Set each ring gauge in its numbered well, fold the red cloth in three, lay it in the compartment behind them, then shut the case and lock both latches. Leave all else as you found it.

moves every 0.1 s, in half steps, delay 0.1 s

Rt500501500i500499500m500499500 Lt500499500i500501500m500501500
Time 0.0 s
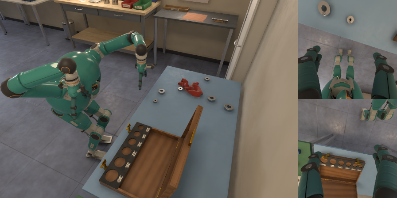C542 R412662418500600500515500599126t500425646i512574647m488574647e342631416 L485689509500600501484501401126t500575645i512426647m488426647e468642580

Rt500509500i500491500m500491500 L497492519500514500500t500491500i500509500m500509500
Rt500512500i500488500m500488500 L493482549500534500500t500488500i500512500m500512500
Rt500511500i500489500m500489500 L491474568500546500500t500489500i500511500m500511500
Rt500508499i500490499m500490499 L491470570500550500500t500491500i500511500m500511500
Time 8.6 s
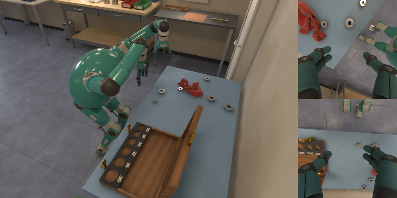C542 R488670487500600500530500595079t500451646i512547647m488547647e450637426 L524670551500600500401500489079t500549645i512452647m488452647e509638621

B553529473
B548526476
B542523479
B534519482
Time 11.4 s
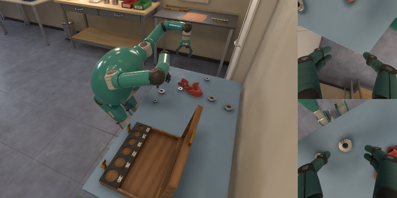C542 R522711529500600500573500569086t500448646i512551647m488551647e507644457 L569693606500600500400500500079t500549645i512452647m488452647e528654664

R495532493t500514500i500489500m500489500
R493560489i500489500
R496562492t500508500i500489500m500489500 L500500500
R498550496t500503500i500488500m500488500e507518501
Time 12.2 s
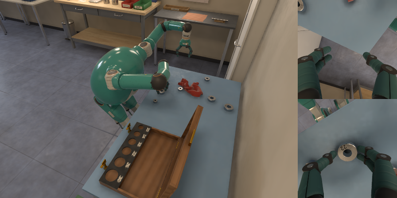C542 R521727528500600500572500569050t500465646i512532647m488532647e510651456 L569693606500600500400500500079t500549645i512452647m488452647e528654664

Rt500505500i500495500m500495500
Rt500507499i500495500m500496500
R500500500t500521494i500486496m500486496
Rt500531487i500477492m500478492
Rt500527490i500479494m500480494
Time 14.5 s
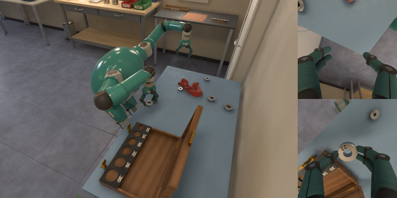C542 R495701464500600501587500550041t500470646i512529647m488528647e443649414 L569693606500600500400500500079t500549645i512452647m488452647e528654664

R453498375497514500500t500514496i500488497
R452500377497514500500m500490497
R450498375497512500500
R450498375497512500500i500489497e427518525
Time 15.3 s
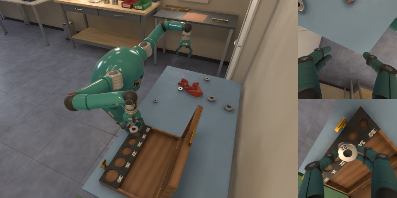C542 R474702411500600501595500532042t500470646i512529647m488528646e402658422 L569693606500600500400500500079t500549645i512452647m488452647e528654664

R468510416497508500500
R479510438497506500500
R486508460497504500500e501504498
R492504475e501504498
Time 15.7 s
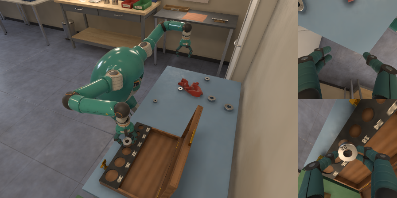C542 R467704394500600501596500527042t500470646i512529647m488528647e399657424 L569693606500600500400500500079t500549645i512452647m488452647e528654664

R497502487e501504498
Rt500514496m500490497
R500498500500502500500
hold
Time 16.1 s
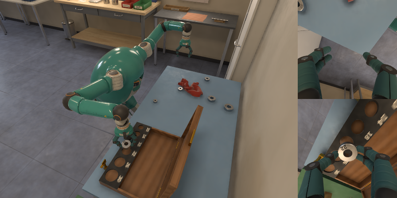C542 R466705392500600500597500526042t500470646i512529647m488528647e400658423 L569693606500600500400500500079t500549645i512452647m488452647e528654664

R499502502
R497520503
R495540506
R495548506
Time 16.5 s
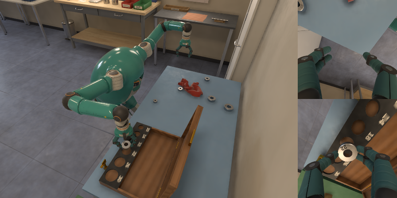C542 R466708393500600500597500525042t500470646i512529647m488528646e399658424 L569693606500600500400500500079t500549645i512452647m488452647e528654664

R497546503
R499534502
R500518500
R500510500
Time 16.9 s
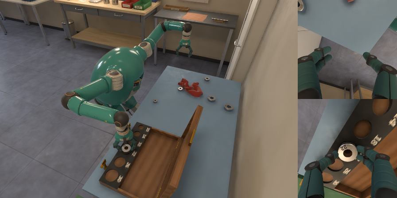C542 R465716393500600500597500525042t500470646i512529647m488528646e398658425 L569693606500600500400500500079t500549645i512452647m488452647e528654664

R500508500
R500508500
R500506500
R500504500
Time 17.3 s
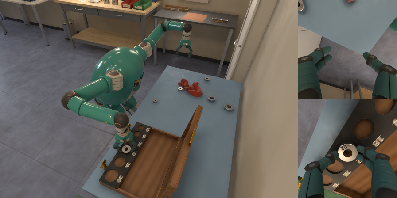C542 R465719393500600500597500525042t500470646i512529647m488528646e398658425 L569693606500600500400500500079t500549645i512452647m488452647e528654664

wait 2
Rt500508498i500494499m500494499
R500498500t500500501i500499500m500499500
R500496500t500498500i500502500m500502500
R502486501t500497500i500503500m500503500
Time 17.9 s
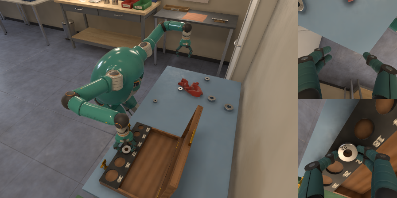C542 R465719393500600500597500525044t500469646i512530647m488529647e398658425 L569693606500600500400500500079t500549645i512452647m488452647e528654664

R507444511t500497500i500504500m500504500e503504497
R515406526500504500500t500493500i500507500m500508500e508502494
R538418560500516500500t500487500i500513500m500514500e520496488
R560452594502528501500e534492481
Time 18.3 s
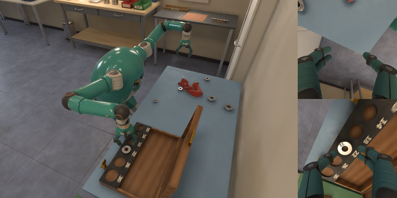C542 R468705397501600500597500523054t500464646i512535647m488534647e398658424 L569693606500600500400500500079t500549645i512452647m488452647e528654664

R573480610502532501500e546492476
R576494615502532501500
R575500617503532500500
R575502617503532500500
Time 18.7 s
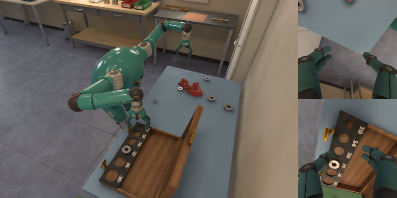C542 R481701418500600499600500502073t500454646i512544647m488544647e408656419 L569693606500600500400500500079t500549645i512452647m488452647e528654664

R576502615503532500500
R576502615503534500500
R575502617503534500500
R575500617503532500500e631476502
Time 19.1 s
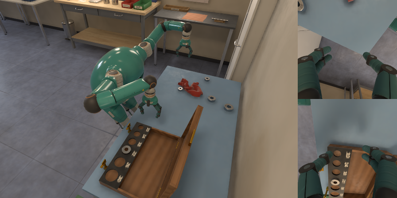C542 R500701446499600499597500475074t500454646i512545647m488545647e430653414 L569693606500600500400500500079t500549645i512452647m488452647e528654664

R575500617503532500500
R575500617503534500500
R574500614503534500500
R574500614501532498500e626476558
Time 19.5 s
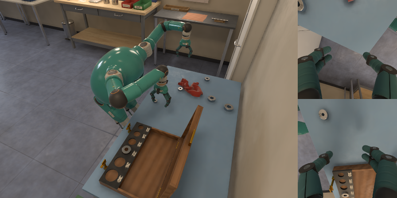C542 R514701468499600500589501455074t500454646i512545647m488545647e460648417 L569693606500600500400500500079t500549645i512452647m488452647e528654664

R573500615501532498500e619474573
R573500615501532498500e611480582
R574500614501532498500e602486590
R574500614503532500500e593490598
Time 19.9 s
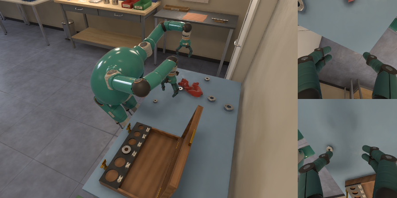C542 R532701496500600499574500432074t500454646i512545647m488545647e487643433 L569693606500600500400500500079t500549645i512452647m488452647e528654664

R573502615502532501500e584494606
R573506613500532500500e574500611
R568522606501530498500e562510606
R563538594501528498500e550520596
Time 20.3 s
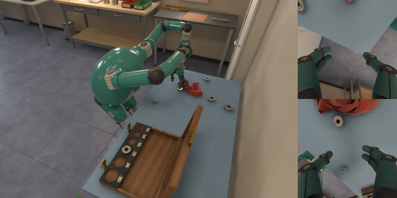C542 R548702521499600499555500417074t500454646i512545647m488545647e506642456 L569693606500600500400500500079t500549645i512452647m488452647e528654664

R549540569501520498500e537524575
R534536547501514498500e523520550
R521526528501508498500e514514533
R512518517500504497500e509510520
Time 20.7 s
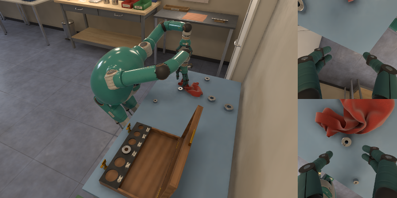C542 R557710535499600500544500410074t500454646i512545647m488545647e515646474 L569693606500600500400500500079t500549645i512452647m488452647e528654664

R505508509
R503502503501502498500
hold
hold
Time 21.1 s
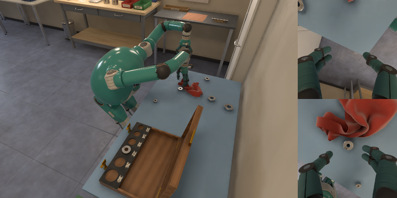C542 R559712537500600500541500409074t500454646i512545647m488545647e516648476 L569693606500600500400500500079t500549645i512452647m488452647e528654664

R498532496t500504500i500496500m500496500
R498562493t500511500i500488500m500488500
R499564494t500511500m500488500
R500548497t500512500i500488500m500488500
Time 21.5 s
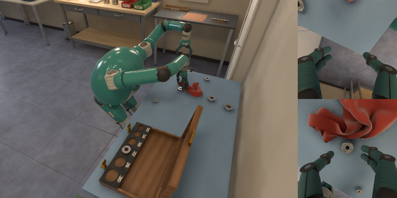C542 R558721536500600500542500409062t500460646i512539647m488539647e517651475 L569693606500600500400500500079t500549645i512452647m488452647e528654664

R500536500t500512500i500488500m500488500
R499526502t500513500i500488500m500488500
R499514502t500505499i500496499m500497499
R500504500t500515495i500488497m500489497
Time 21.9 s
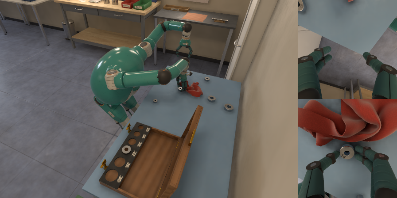C542 R558728536500600500542500409035t500474646i512525647m488525647e518656475 L569693606500600500400500500079t500549645i512452647m488452647e528654664

Rt500523490i500483494m500483494
Rt500518493i500486495m500486496
Ri500485495m500487496
Rt500516494
Ri500486496
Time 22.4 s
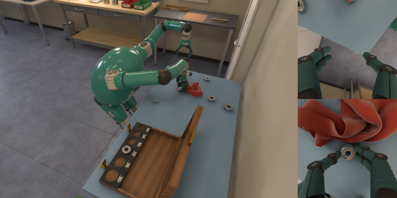C542 R558728536500600500542500409028t500478644i512523646m488523645e518656474 L569693606500600500400500500079t500549645i512452647m488452647e528654664

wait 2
Rt500517493i500485495m500486496
R498490499t500520493i500483495m500484496
R495446493500498500500e491466498
R490400484500496500500t500519493e479442485
R476384467500490500500t500520492i500482494e472438469
R461398447500482500500t500521492m500483494e462448442
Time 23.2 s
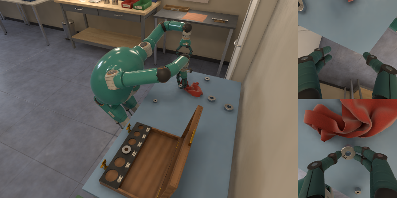C542 R557717535500600500543500410028t500478645i512523646m488522646e516650473 L569693606500600500400500500079t500549645i512452647m488452647e528654664

R447434422500472500500e456466419
R436468405499466502500e447484401
R431488396499462502500e439498395
R429498394500462500500t500519493i500483495m500485495e431506396
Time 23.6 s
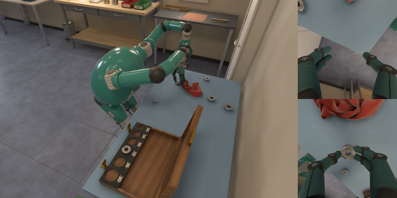C542 R546701519500600500559500419028t500478645i512523646m488522646e506642456 L569693606500600500400500500079t500549645i512452647m488452647e528654664

R429502394500464500500e423512399
R429502394499464502500e415512408
R428502393499462502500
R426500395497462500500t500518493i500484495m500486495
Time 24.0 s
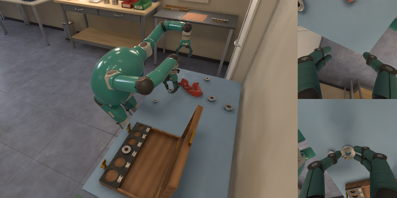C542 R531701496501600500579500439028t500477645i512523646m488522646e489643434 L569693606500600500400500500079t500549645i512452647m488452647e528654664

R426500395497464500500t500517494i500485495
R429500394499464502500
R429500394499464502500
R429500394499462502500e366516467
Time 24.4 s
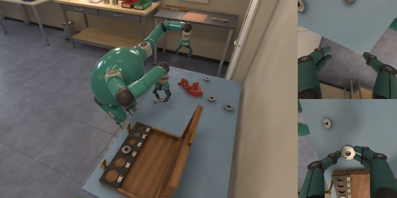C542 R515701473501600500593500463028t500477645i512523646m488522646e464648418 L569693606500600500400500500079t500549645i512452647m488452647e528654664

R428500396500462500500e364514483
R428500396498464499500
R426500395497464500500
R429502394497464500500
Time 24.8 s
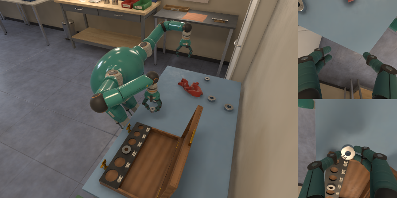C542 R501701453501600501599500487028t500477645i512523646m488522646e434652414 L569693606500600500400500500079t500549645i512452647m488452647e528654664

R434506401497464500500
R440512413499468502500
R456514434499476502500e445510519
R470512454497484500500e467512512
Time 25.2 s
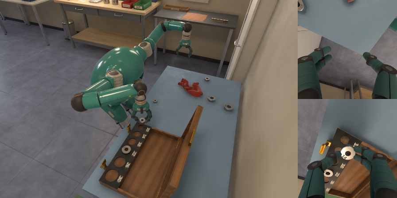C542 R484703429500600501599500516028t500477645i512523646m488522646e411655419 L569693606500600500400500500079t500549645i512452647m488452647e528654664

R480508471497488500500
R485504480499492502500
R493502489
hold
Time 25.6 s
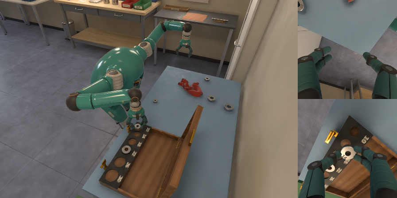C542 R479705422500600500597500525028t500477645i512523646m488522646e405656421 L569693606500600500400500500079t500549645i512452647m488452647e528654664

hold
hold
R497520503
R493542505
